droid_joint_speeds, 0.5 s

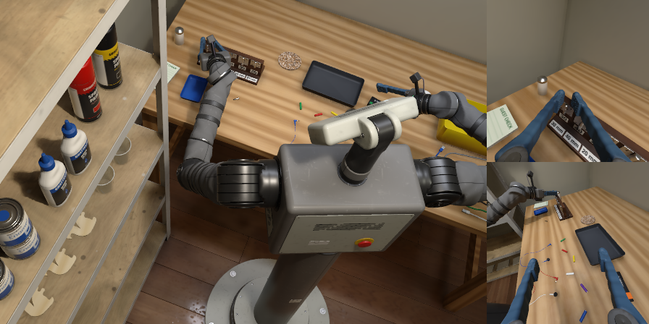R joints 9 81 -23 125 -86 37 -43, 474 -249 168, 47 69 -55, 82 -57 -2, 124. L joints 27 17 -20 88 3 -54 -128, 771 278 106, 93 13 -34, 15 -99 3, 15. Camera -526 396 1495, 50 -13 -86, -7 -99 11

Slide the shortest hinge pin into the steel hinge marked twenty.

[0.00, 0.00, 0.00, 0.00, 0.00, 0.00, 0.00, 0.00, -0.05, 0.02, 0.01, 0.11, 0.04, -0.08, 0.00, 0.88]
